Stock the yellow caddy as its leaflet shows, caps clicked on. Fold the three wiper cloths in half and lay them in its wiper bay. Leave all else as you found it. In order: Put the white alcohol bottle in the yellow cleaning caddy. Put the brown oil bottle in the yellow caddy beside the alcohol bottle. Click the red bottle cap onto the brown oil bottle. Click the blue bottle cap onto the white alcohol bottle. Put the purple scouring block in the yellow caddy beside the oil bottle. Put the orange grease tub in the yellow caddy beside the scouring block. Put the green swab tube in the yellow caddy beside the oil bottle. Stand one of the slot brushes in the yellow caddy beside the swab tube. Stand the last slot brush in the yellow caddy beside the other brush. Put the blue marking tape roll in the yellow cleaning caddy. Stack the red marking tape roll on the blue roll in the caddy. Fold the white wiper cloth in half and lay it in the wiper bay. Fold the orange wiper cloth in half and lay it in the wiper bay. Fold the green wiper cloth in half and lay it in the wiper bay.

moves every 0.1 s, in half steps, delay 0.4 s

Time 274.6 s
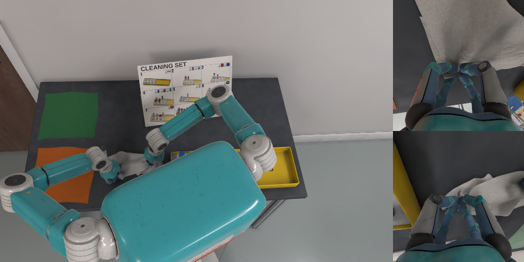C560 R481833397486599499424490564000t500491620i505500618m500504617r493500619e549758430 L444838381523597507545483588014t500514620i512500620m500488620r489500619e386753333

L498498496
L497498495
Lm500521485
L500500496t500487492
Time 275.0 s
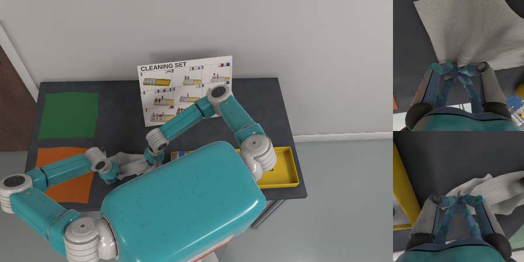C560 R481833397486599499424490564000t500491620i505500618m500504617r493500619e549758430 L443838380523597507545483588006t500510619i509500618m500491619r494500617e385753332

L500500496
hold
Lm500522485
hold
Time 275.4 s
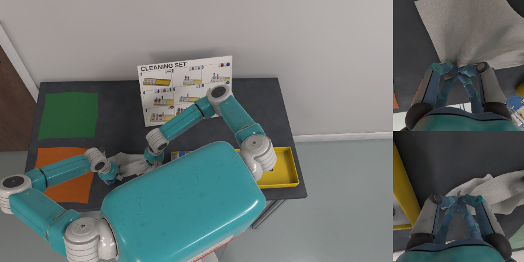C560 R481833397486599499424490564000t500491620i505500618m500504617r493500619e549758430 L443838380523597507545483587006t500510619i509500619m500491619r494500617e385753331

Li478500486
hold
Lr518500487
Li478500485
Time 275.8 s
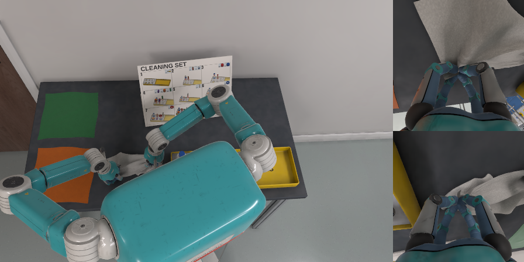C560 R481833397486599499424490564000t500491620i505500618m500504617r493500619e549758430 L443838379523597507545483587006t500510619i509500619m500491619r494500617e385753331

hold
R500496500 L499498498
R500486500500494500500 L499488498499496503500
R501476502500486500500 L500474500499494503500t500486492
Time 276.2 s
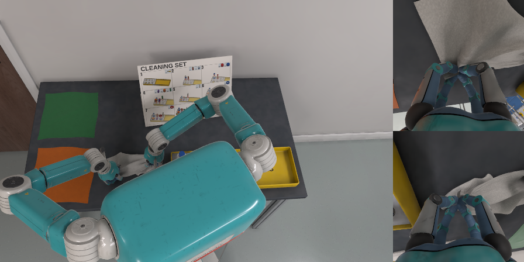C560 R481833397486599499424490564000t500491620i505500618m500504617r493500619e549758430 L443838379523597507545483587006t500510619i509500619m500491619r494500618e385753331

R499462503500480500500 L499456503500494504500
R500452504500474500500 L499446503497492508500m500522484r519500487
R501448506500472500500 L500442504497490508500t500486491i477500485m500523484e496460515
R501448506500472500500 L500442504496490506500r519500486
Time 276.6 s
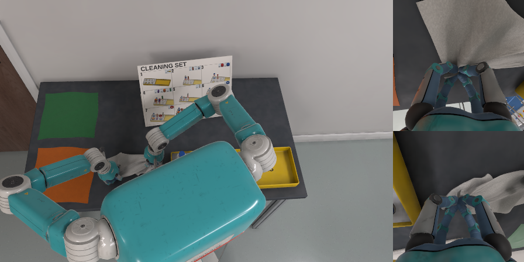C560 R481831397486599498422490561000t500491620i506500618m500504617r493500619e549757430 L443837379522597507544484588006t500510619i509500619m500491619r494500618e384753331

R501446506500476500500 L500442504496490506500i477500484
R501446506500480500500 L500442504496490506500m500523483r520500486
R501448506500488500500 L500442504498494505500
R502448508500494500500e502460508 L503442505499496503500
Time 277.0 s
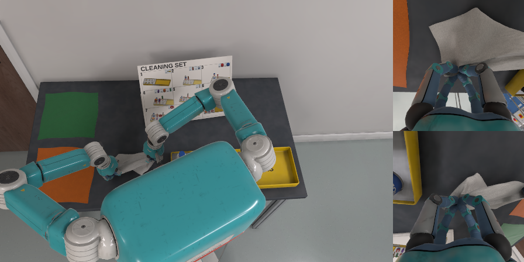C560 R481821398487599496411490545000t500491620i506500618m500504617r493500619e549750433 L442825380517598507539487591005t500510620i509500619m500491620r494500618e383746333

R502446508 L503442505500496500500t500485490i476500484r520500485
R502446508499498498500 L503442505
R503446510 L503442505500498500500
R503446510500498500500 L505442506
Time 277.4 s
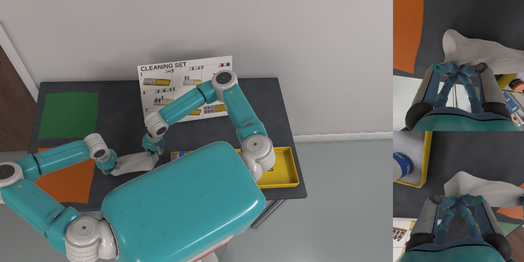C560 R481810400487599494406490534000t500491620i506500618m500504617r494500619e550742435 L442813382513599506534490594005t500510620i509500620m500491620r494500618e383738335

R503448510502496499500 L505444506500496500500
R502448508 L503444505
R502446508500498500500 L503442505500498500500
R502446508500498500500 L503442507500498500500
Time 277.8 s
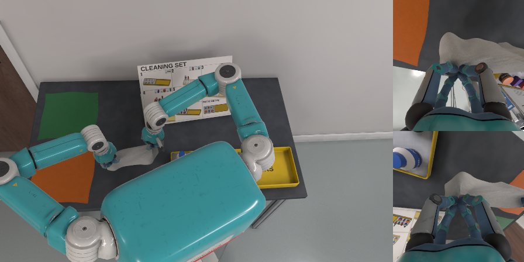C560 R481799402488599493406490532000t500491620i506500618m500504617r494500619e551734437 L443801383513599506532490594005t500510620i509500620m500491620r494500618e382732335

R502446508500496500500 L504444505500496500500e503464501
R503446510 L503442505
R503448510500498500500 L503442505500498500500
R502450508500498500500 L505444506500498500500
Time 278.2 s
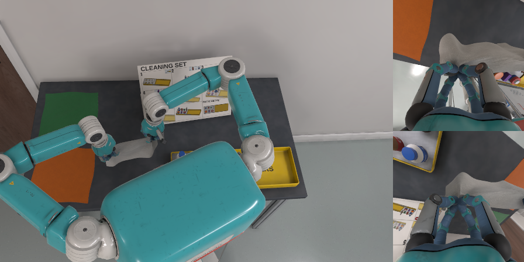C560 R481787404488599494405490530000t500491620i506500618m500504617r494500619e552728437 L443789385513599506530490595005t500510620i509500620m500491620r494500618e382725336

R501458506500498500500 L504454505498498501500
R500468504 L502466504500498500500
R501482502 L500482500
hold
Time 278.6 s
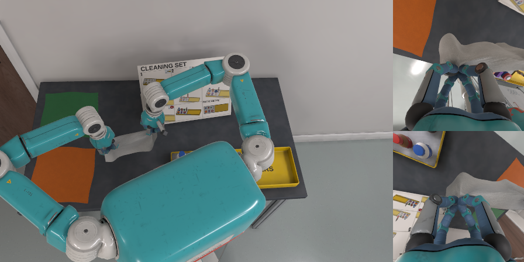C560 R481776407488599493405490528000t500491620i506500618m500504617r494500619e554721438 L444777386513599507528490595005t500510620i509500620m500491620r494500618e383717336

hold
L502498499
hold
hold
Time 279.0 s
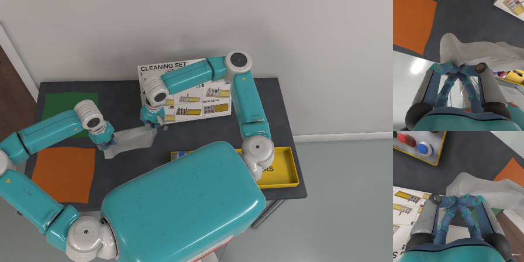C560 R481771408488599493404490528000t500491620i506500618m500504617r494500619e555718437 L444771387512599507527490596005t500510620i509500620m500491620r494500618e384714336

hold
hold
hold
hold
